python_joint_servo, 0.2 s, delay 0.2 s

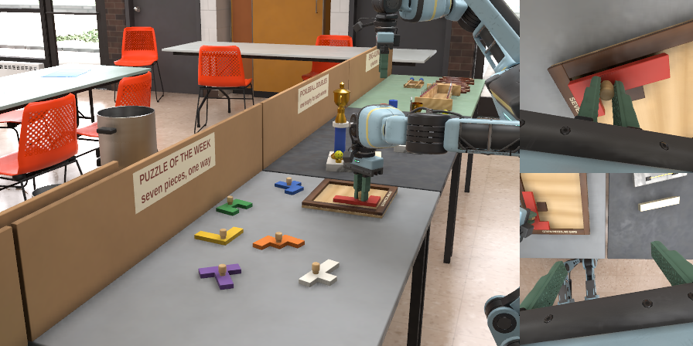R joints 7 138 38 89 132 -93 27, 489 -342 369, 0 0 -100, 0 -100 0, 110. L joints 121 -7 -100 63 94 -81 115, 543 -84 50, 1 2 -100, 71 -70 0, 17. Torso joints 341. Base. Camera 576 1628 661, 14 -94 -31, -99 -15 -1
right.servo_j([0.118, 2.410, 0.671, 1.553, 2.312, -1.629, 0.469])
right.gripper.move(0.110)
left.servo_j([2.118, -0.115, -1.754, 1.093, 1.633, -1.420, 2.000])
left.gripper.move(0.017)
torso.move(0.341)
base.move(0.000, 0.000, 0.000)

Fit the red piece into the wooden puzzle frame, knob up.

left.servo_j([2.096, -0.117, -1.762, 1.086, 1.616, -1.404, 1.998])
left.gripper.move(0.000)
